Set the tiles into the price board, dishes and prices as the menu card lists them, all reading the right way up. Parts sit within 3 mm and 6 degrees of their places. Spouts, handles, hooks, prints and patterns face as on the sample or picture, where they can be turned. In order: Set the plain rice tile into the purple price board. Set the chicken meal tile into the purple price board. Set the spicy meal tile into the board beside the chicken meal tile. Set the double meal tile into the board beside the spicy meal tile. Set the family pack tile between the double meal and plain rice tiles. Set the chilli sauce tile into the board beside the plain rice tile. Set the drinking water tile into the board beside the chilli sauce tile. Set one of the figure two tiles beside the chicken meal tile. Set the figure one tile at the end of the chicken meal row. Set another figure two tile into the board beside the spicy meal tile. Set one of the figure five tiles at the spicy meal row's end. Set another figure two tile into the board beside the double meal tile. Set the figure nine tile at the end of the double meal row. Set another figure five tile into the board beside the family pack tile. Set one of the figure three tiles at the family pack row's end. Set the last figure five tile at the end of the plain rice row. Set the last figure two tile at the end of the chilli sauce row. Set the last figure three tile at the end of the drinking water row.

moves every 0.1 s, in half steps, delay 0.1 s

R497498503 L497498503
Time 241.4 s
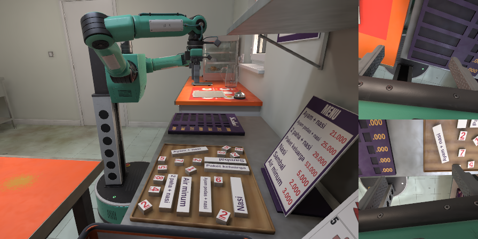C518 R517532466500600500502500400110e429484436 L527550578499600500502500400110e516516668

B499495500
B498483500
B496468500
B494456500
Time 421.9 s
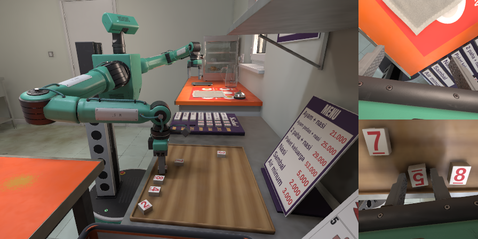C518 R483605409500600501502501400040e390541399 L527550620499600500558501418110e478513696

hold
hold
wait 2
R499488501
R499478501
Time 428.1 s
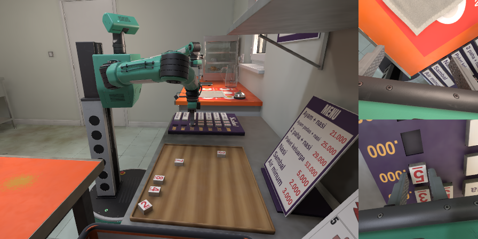C518 R517598517500600500511500599034e494514431 L527550620499600500558500418110e478513696

R487472463500504500506
R479482432500508500500
R474492406500512500500
R468496387500516500500e402512417
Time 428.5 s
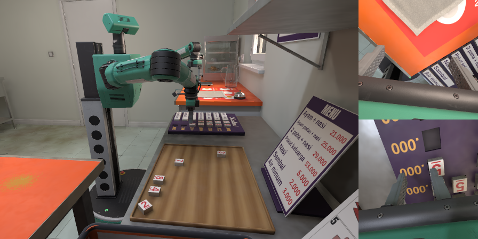C518 R514594503500600500516500599040e482514419 L528550620499600500558500418110e478513696

R465498379500516500500e385516416
R464498375500518500500e373524424
R464498375499518501500e366532431
R464498375499518501500e364538444
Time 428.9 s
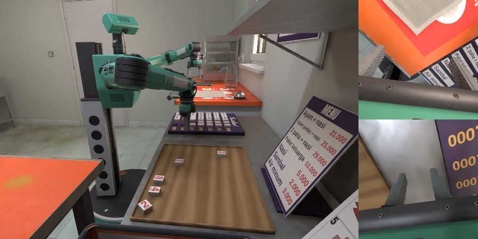C518 R506594477500600501529499596040e454519402 L527550620499600500558500418110e478514696

R464500375500518500500e360540457
R464500375499518499500
R464498375497518500500
R467496375499518501500
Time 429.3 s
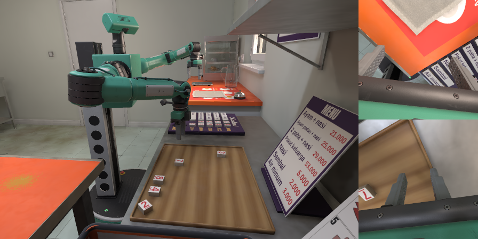C518 R499594450501600501541499591040e423529395 L527550620499600500558500418110e478513696

R467498375499518501500
R464498375497518500500
R464498375497518500500e422536513
R465498376499518501500
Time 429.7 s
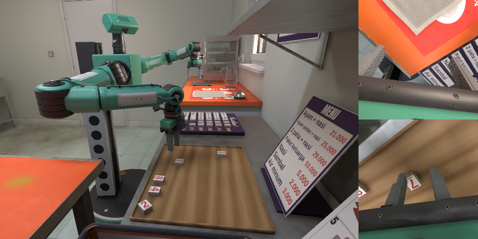C518 R491594422500600501553499584040e401537396 L527549620499600500558500418110e478513696

R468498376500518500500
R467498375497518500500e459516512
R465496376497518500500e466514510
R465498376497518500500e481508507
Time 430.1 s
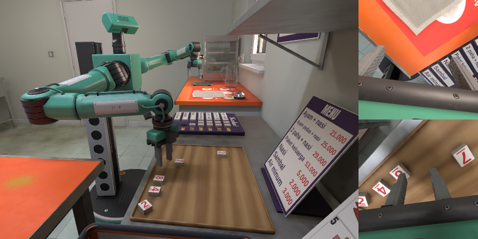C518 R484594395500600501564499576040e390542399 L527550620499600500558501418110e478513696

R467500375497518500500e490506504
R468502379499518501500
R470504390500516500500
R478504416497512500500
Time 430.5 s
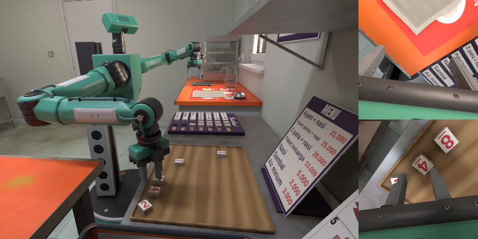C518 R477596369500600502574499567040e389542400 L527549619499600500558501418110e478513696

R485502440497510500500e509498497
R494500467e507504499
R499500487
R500500497
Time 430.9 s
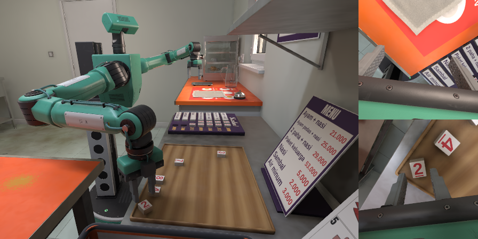C518 R475597361500600501577499564040e390542400 L527550620499600500558501418110e478513696

hold
hold
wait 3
R498496504
hold
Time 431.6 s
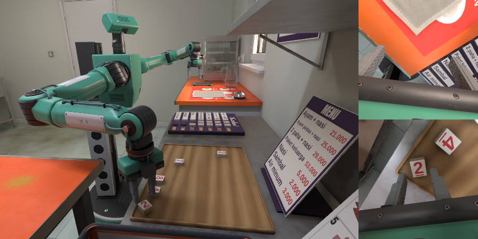C518 R475597360500600501577500564040e390542400 L527550620499600500558501418110e478513696

hold
R499496501
hold
R499498501
R499510501
R499522501
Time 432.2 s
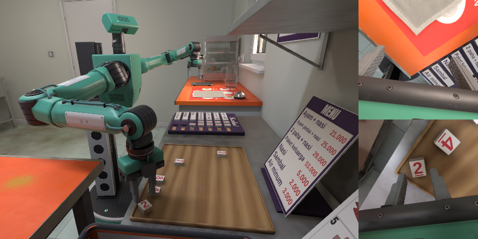C518 R475597361500600501577500564040e390542400 L527550620499600500558501418110e478513696

R499528501
R499526501499500499500
R499520501
R497512503
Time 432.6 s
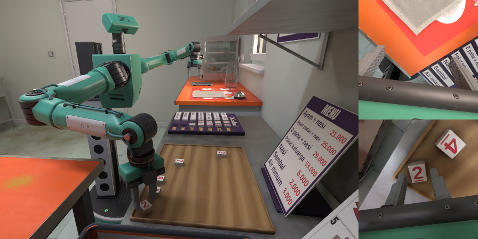C518 R475603361500600500577500564040e390542399 L528550620499600500558501418110e478513696

R499506501
R499504501
hold
hold
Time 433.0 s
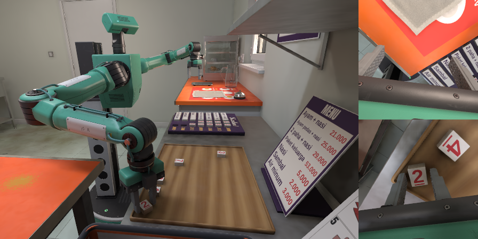C518 R475605361500600500577500564040e390542399 L527550620499600500558501418110e478513696

R500496503500500500460
hold
hold
hold
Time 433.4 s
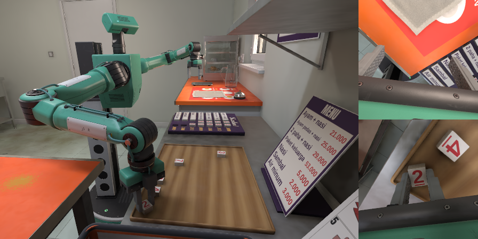C518 R475605361500600500577500564027e390542399 L527550620499600500558501418110e478513696

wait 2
R497488500
R497476503
R498464504
R500456506e499504501
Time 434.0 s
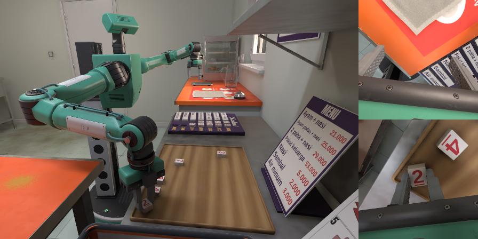C518 R475602361500600500577500564027e390541399 L527550619499600500558501418110e478513696

R502456520500504500500e499506501
R505460540500510500500e494506503
R509472568500522500500
R517484594500536500500
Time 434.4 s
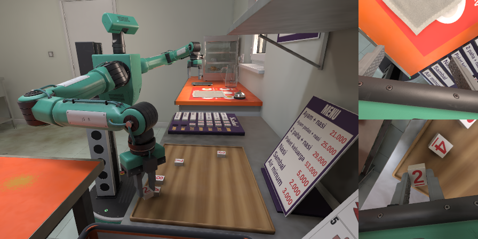C518 R476594367501600500580500560027e388543400 L528550620499600500558501418110e478513696

R519494614500546500500e499504501
R521498624500552500500e503506500
R522498628500556500500e513500496
R525498628503556500500e523496492
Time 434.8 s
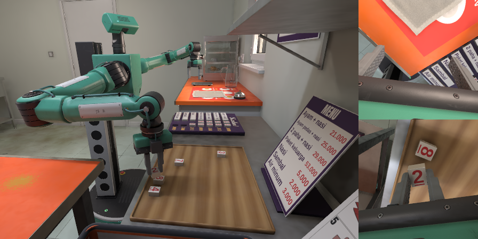C518 R481593391500600499596500528027e388543400 L527550620499600500558501418110e478513696

R525498631503556500500e533490488
R523498629501556499500e543486487
R522498628500556500500e554482485
R523498629501556499500e570474484
